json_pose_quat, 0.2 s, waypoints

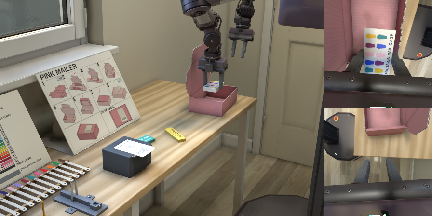R 403 -231 184, -5 42 -91, 99 12 0, 34. L 389 56 120, 1 -16 -99, -100 -8 0, 57. Base. Camera -362 1713 713, 48 -80 -36, -85 -52 1
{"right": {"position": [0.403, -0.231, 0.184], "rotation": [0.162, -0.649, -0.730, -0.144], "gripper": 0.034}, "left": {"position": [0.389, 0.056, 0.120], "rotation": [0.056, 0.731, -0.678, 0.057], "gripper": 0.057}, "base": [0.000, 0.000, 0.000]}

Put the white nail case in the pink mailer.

{"right": {"rotation": [0.161, -0.650, -0.729, -0.145]}, "left": {"position": [0.400, 0.010, 0.120], "rotation": [0.054, 0.743, -0.665, 0.056], "gripper": 0.052}}
